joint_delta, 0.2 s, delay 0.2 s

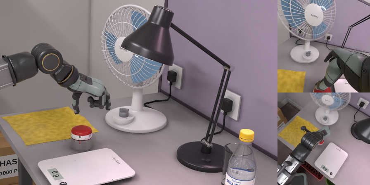R joints -44 104 38 41 1 -57 23, 471 447 113, -3 33 -94, 90 42 11, 52, tips 15 1 124, 15 92 125, 6 44 74, -10 41 66. Torso joints 411. Camera 909 -754 625, -23 91 -34, 96 26 6

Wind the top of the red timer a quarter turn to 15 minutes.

R497519502502485408340499t500501500i500500500m500500500r500500499
